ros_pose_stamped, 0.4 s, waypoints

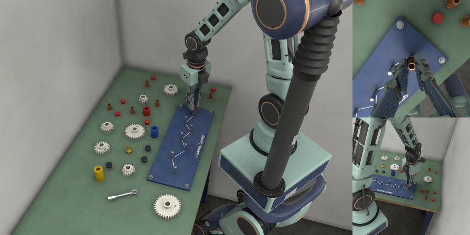R 373 47 74, 0 0 -100, 4 -100 0, 14. Camera -399 715 992, 57 -43 -70, -59 -81 2
pose: {position: {x: 0.3727, y: 0.0474, z: 0.0739}, orientation: {x: 1.000, y: 0.021, z: 0.001, w: 0.001}}
gripper: {position: 0.0140}

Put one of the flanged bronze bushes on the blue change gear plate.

pose: {position: {x: 0.3727, y: 0.0474, z: 0.0639}, orientation: {x: 1.000, y: 0.021, z: 0.002, w: 0.001}}
gripper: {position: 0.0003}
